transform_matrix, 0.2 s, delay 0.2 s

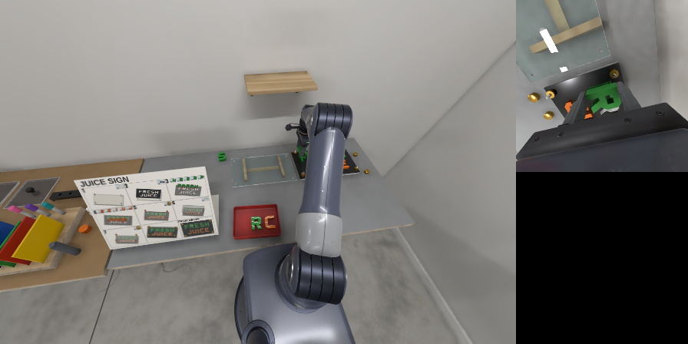R 645 -177 86, 0 0 -100, 100 -4 0, 55. Base. Head -8 52. Camera 16 142 749, 61 -9 -79, -14 -99 0
matrix: 0.038 0.999 0.003 0.645 0.999 -0.038 0.000 -0.177 0.000 0.003 -1.000 0.086; gripper: 0.055
base: 0.000 0.000 0.000
head: -0.139 0.909

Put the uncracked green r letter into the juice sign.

matrix: 0.015 1.000 0.001 0.635 1.000 -0.015 -0.002 -0.244 -0.002 0.001 -1.000 0.069; gripper: 0.049
head: -0.138 0.909
